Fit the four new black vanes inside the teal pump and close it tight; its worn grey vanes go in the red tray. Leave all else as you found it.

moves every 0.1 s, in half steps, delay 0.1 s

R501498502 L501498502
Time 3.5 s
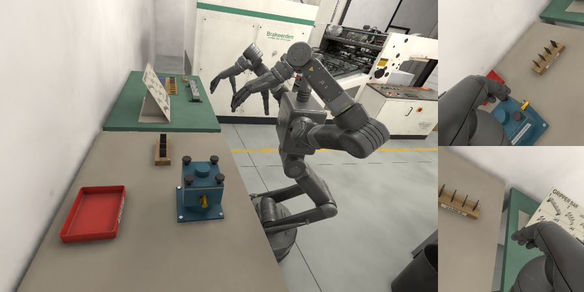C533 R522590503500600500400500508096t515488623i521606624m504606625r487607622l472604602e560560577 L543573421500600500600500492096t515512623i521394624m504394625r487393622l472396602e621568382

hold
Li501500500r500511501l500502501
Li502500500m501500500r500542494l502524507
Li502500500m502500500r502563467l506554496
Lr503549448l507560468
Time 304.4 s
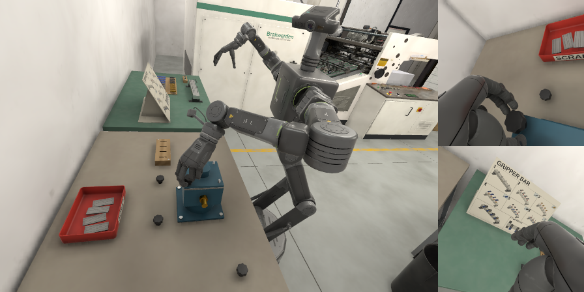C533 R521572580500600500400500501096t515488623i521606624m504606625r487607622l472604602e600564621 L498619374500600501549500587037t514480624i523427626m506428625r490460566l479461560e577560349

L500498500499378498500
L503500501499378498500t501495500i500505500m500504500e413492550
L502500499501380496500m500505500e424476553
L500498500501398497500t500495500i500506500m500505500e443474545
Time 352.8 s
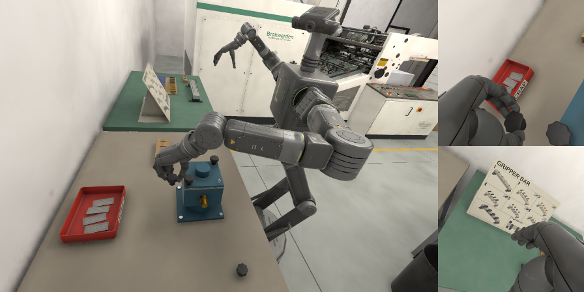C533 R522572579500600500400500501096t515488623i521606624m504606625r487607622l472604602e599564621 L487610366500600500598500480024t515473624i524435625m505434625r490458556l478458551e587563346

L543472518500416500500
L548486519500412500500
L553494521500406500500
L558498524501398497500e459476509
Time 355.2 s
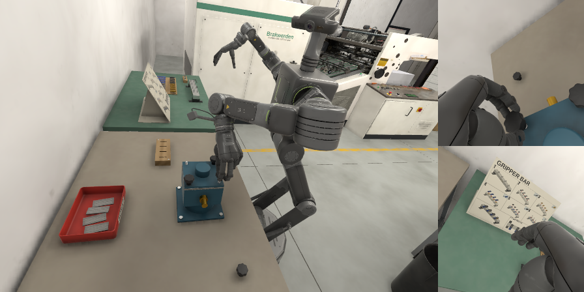C533 R521573580500600500400500501096t515488623i521606624m504606625r487607622l472604602e599564621 L523615380500600500466500594024t515473624i524435625m505434625r490458556l478458551e569550353

L500510500
L503510501
hold
Li497513496m501509497r499499499
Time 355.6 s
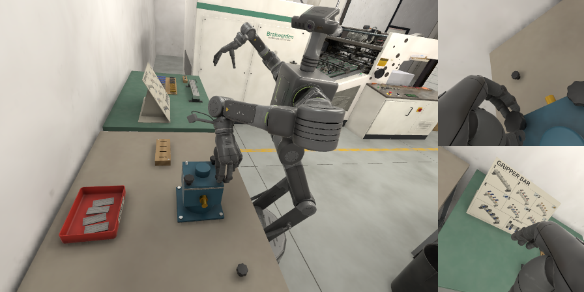C533 R521573580500600500400500501096t515488623i521606624m504606625r487607622l472604602e599564621 L522617380500600500466500594024t516473624i524435625m506434625r490458556l478458551e569551353

hold
hold
L503502501501550497500
L503502501501600497500
L503502501502616499500
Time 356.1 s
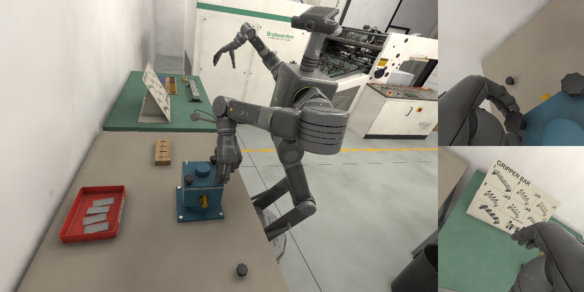C533 R521573580500600500400500501096t515488623i521606624m504606625r487607622l472604602e599564621 L522617380501600500490500599024t516473624i524435625m507434625r489457556l478458551e571552352

L503502501501616502500
L501502502501614502500
L501502502500612500500e634572492
L503502501500608500500
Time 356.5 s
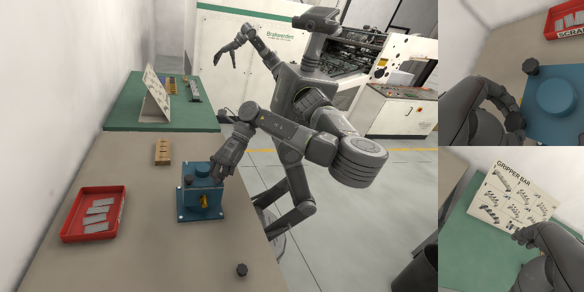C533 R522572579500600500400500501096t515488623i521606624m504606625r487607622l472604602e599564621 L522618380500600501567499574024t516473624i523435625m507434625r489457556l478458551e595566345

L502502499498602501500e606530511
L500502500500596500500
L502502499500594500500e550514512
L500502500501592502500
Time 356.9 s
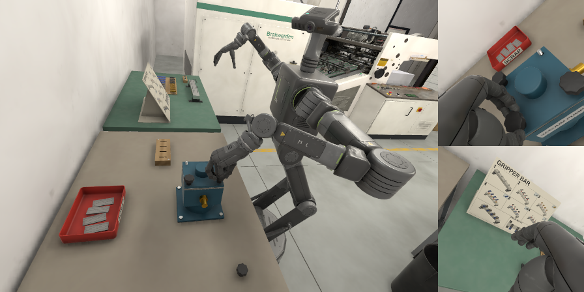C533 R522573580500600500400500501096t515488623i521606624m504606625r487607622l472604602e599565621 L523618380501600499600499509024t516473624i523435625m507434625r489457556l478458551e616574347

L500502500503590501500e507506502
L500502500502588499500
L500502500500592500500
L500502500500598500500
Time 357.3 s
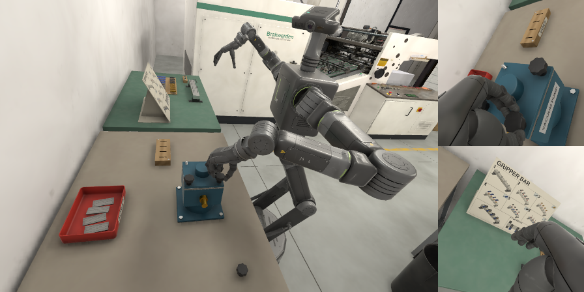C533 R522572580500600500400500501096t515488623i521606624m504606625r487607622l472604602e599564621 L523618380500600500584500446024t516473624i523435625m507434625r489457556l478458551e617575347

L500502500500604500500
L500502500500612500500
L500502500499618498500
L500502500499622498500
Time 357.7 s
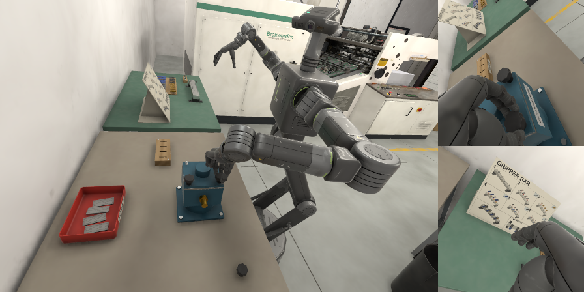C533 R522572579500600500400500501096t515488623i521606624m504606625r487607622l472604602e599564621 L523618379499600500521500402024t516473624i523435625m507434625r489457556l478458551e603569345

L498502501499622498500e388462516
L498502501499622498500
L500502500499622498500e406466527
L501502502499620498500t499479493i498512496m500508497
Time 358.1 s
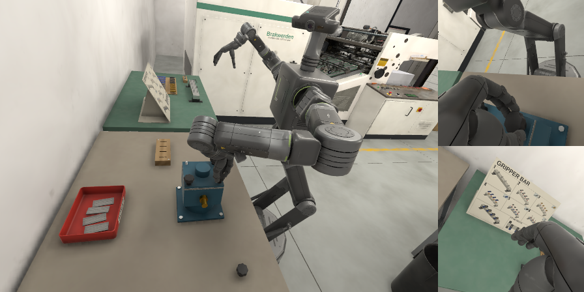C533 R521573580500600500400500501096t515488623i521606624m504606625r487607622l472604602e599564621 L523618379499600500437499423024t517473624i523435625m507435625r489457556l478458551e580561348

L500502500499622498500t499480494
L500502500501594497500t499490498i499505499m500503499
L501502502499552498500t501500500i500500501m499500500
L501500502500516500500t500501500i500499500m500499500
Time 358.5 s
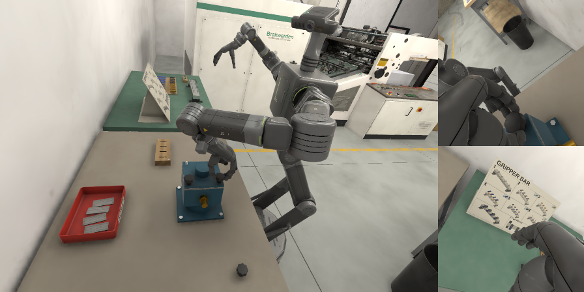C533 R521573580500600500400500501096t515488623i521606624m504606625r487607622l472604602e599564621 L523618379500600500401500486025t516474625i523435625m507434625r489457556l478458551e567558353

L500502500500498500500t500501500i500499500m500498500
L500502500500462500500t499501500i500498499m501497500e513500494
L500500500500416500500t500502500i500497500m500496500
L500498500500390500500t499504500i500494500m500496501r500501502l500500502
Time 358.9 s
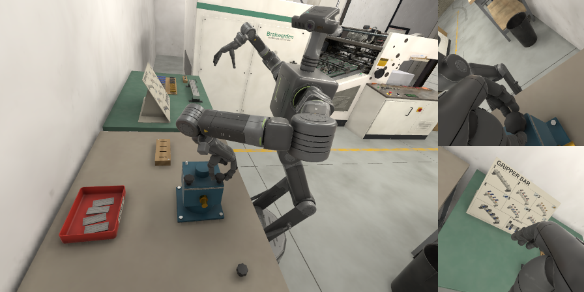C533 R521572580500600500400500501096t515488623i521606624m504606625r487607622l472604602e599564621 L523618380500600500405500470030t516477625i523432625m507432625r489457556l478458551e567558353

L501498497502382499500t499503500i500496500r500502506l501502505
L501498497501382502500t499501500r500501505l500501503
L502498499501380502500m500499500l501502505
L501498502501380502500r501502504
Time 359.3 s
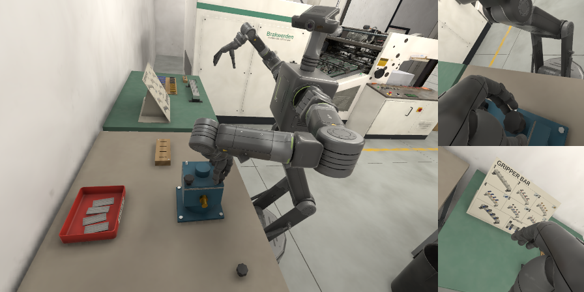C533 R521573579500600500400500501096t515488623i521606624m504606625r487607622l472604602e600564621 L523618379500600499463499407037t516479625i523428625m507429626r490459561l478459555e582562347

L501498502501380502500e613540494
L501498502501382502500r500501503l500500502e608546502
L499498503501386502500
L497496503501394502500r500499501e577530511
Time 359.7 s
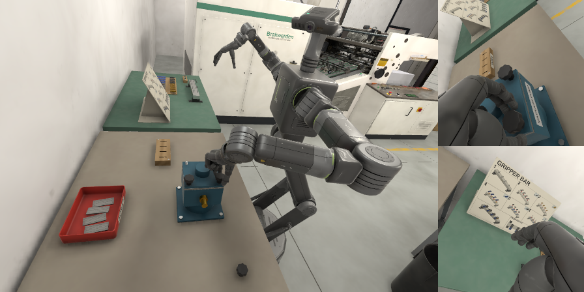C533 R522572579500600500400500501096t515488623i521606624m504606625r487607622l472604602e599564621 L523618379500600499548499412037t516479625i523428625m507428625r490461565l478461559e605570345

L498498501500404500500r500499501
L498498501501408502500
L498498501500412500500e527508506
L498498501500412500500
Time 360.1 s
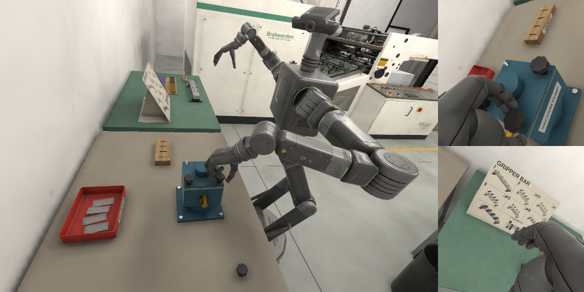C533 R522572580500600500400500501096t515488623i521606624m504606625r487607622l472604602e599564621 L523618380500600499594500465037t516479625i523428625m507428625r490460566l478461559e618574347

L496498501500410500500e486500496
L496500501500408500500
L494500500500404500500
L496500499500400500500
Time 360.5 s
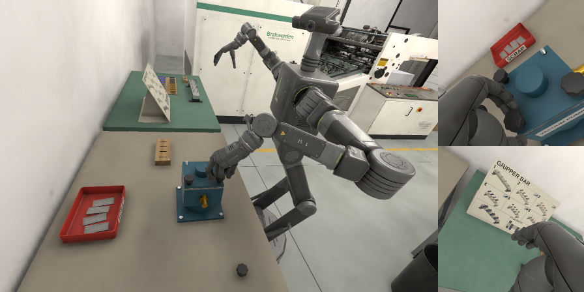C533 R522572580500600500400500501096t515488623i521606624m504606625r487607622l472604602e599564621 L523618380500600500595500531037t516479625i523428625m507428625r490460566l478461559e616574347

L496500499500394500500
L497500499500390500500
L498500501499386498500e365450517
L497500499499380496500t499494500i500504500m500505500
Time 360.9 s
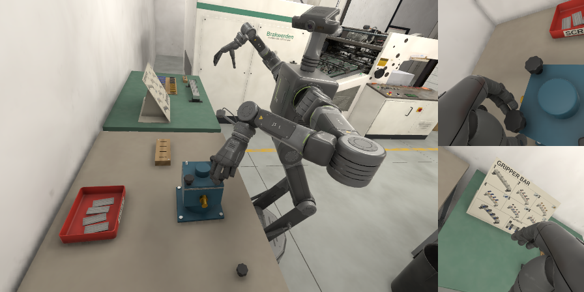C533 R522573580500600500400500501096t515488623i521606624m504606625r487607622l472604602e599564621 L523618380499600501545500589037t516479625i523428625m507428625r490460566l478461559e593566345

L497496497499378496500i500505500e389462533
L498498501499396498500t500494500i500505500m500505500e421470529
L500498500499444498500t500499500i500505500m500505500
Lt501497499i500501500m500502499
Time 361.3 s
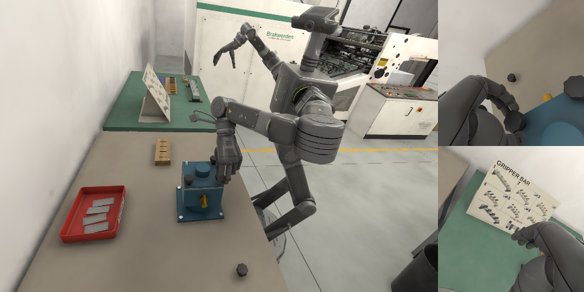C533 R521573580500600500400500501096t515488623i521606624m504606625r487607622l472604602e599564621 L522618380499600500469500595028t514474625i524432626m507432626r490460566l478461559e571557351

Lt501488497i499504499m499506498r500500498l501500499
Lt502479494i499507497m499508496r500500497l501500497
Lt502477493i499509497m499510496r500500497
L500498500500502500500t502477493i499510497r500500497l501500497
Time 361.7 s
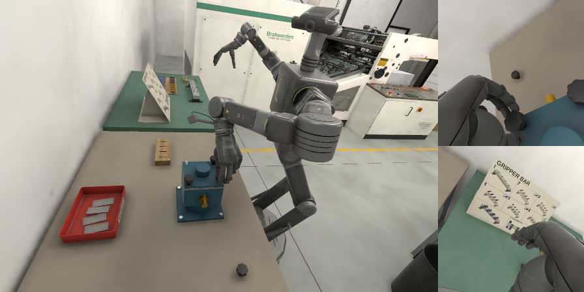C533 R521573580500600500400500501096t515488623i521606624m504606625r487607622l472604602e599564621 L523618380500600500466500594025t515473624i524434625m506434625r490460564l479461557e569557352

L500498500500538500500r500500497
L500500500500586500500r500500497l500500498
L502500499500614500500r500500497l500500498
L502500499500620500500
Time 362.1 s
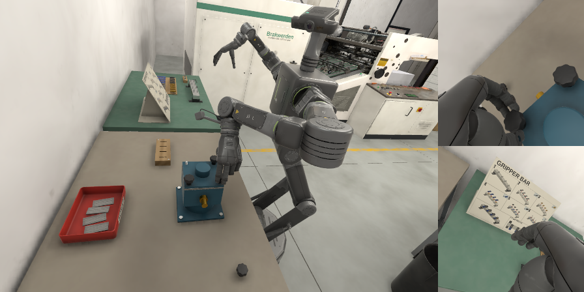C533 R521573580500600500400500501096t515488623i521606624m504606625r487607622l472604602e599564621 L523618380500600500507500600024t515472624i524433625m506434625r490460560l479460555e575559349

L500500500500616500500t502479493r500499497l500499498
L500500500500612500500
L500500500500608500500
L500500500500600500500i498511497r499499499l500499499
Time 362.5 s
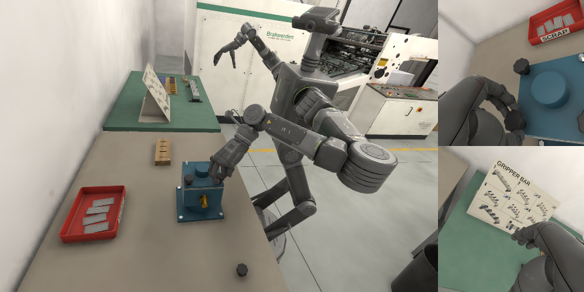C533 R522572579500600500400500501096t515488623i521606624m504606625r487607622l472604602e599564621 L523618380501600500580500560024t515472624i524433625m506434625r490459557l479460552e601569345

L498500501500596500500
L498500501502594499500
L498500501503590501500t501480494r500498499l500499499e528510508
L498500501503588501500
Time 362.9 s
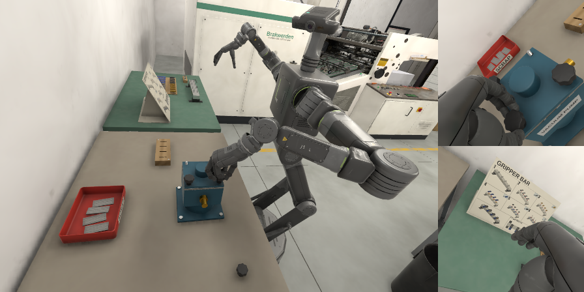C533 R522572579500600500400500501096t515488623i521606624m504606625r487607622l472604602e599564621 L523618379500600499600500493024t515472624i523433625m506434625r490458556l478459552e618574347

L499500503502590499500
L499500503500590500500e464494492
L499500503500596500500
L499500503500604500500
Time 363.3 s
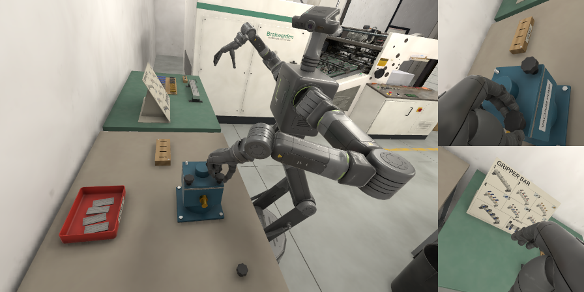C533 R522572579500600500400500501096t515488623i521606624m504606625r487607622l472604602e599564621 L523618379500600500574500433024t515472624i523433625m505434625r490457556l478458551e616574347

L499500503500610500500
L501500502500616500500
L501500502500620500500t501479493
L501500502500620500500
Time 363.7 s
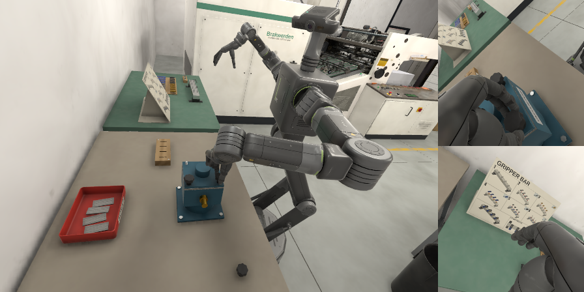C533 R521572579500600500400500501096t515488623i521606624m504606625r487607622l472604602e599564621 L523618379499600500500500400024t514472624i523433625m505434625r490457556l478458551e598567345

L501500504498618501500e396468522
L501500504498620501500
L501498502498620501500
L501500502499620498500e433480527
